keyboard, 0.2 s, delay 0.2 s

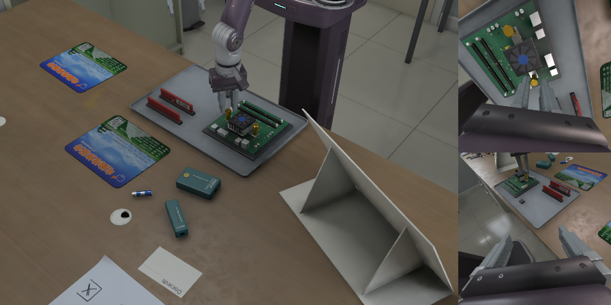R -138 845 1553, 21 59 -78, -96 -2 -27, 94. L -3 917 1141, 0 100 0, -96 0 -27, 23. Base. Camera 1002, 0 69 72, 100 0 0

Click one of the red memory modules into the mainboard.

L> a35 r2 w11 q6 z3
